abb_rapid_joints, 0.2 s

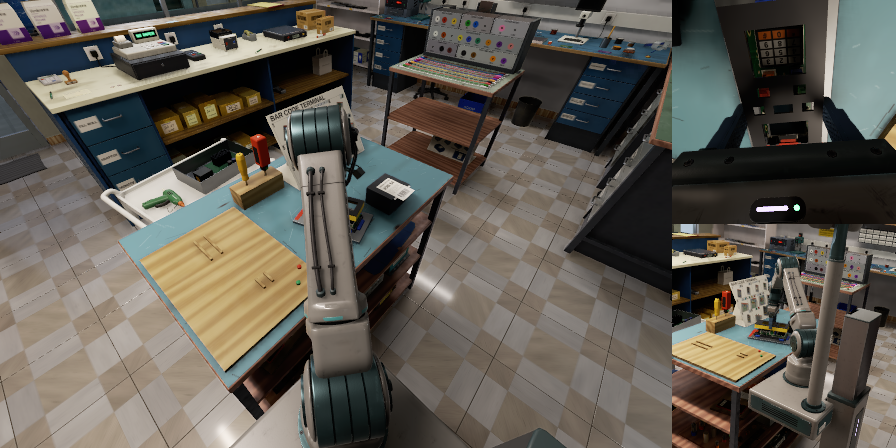R joints 36 46 -10 79 9 55 110, 511 -405 86, 0 -1 -100, -38 92 0, 79. Torso joints 550. Base. Camera -18 93 704, 51 -49 -70, -69 -72 0
MoveAbsJ [35.5,46.0,-10.3,79.5,8.5,55.3,109.8], vmax, fine, tool0;
g_MoveTo 79.3;
Set_torso [550.2];
Set_base [0.0,0.0,0.0];

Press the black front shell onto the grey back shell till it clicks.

MoveAbsJ [35.9,46.5,-10.1,79.4,9.1,55.3,109.7], vmax, fine, tool0;
g_MoveTo 69.4;
Set_base [0.1,0.0,0.0];
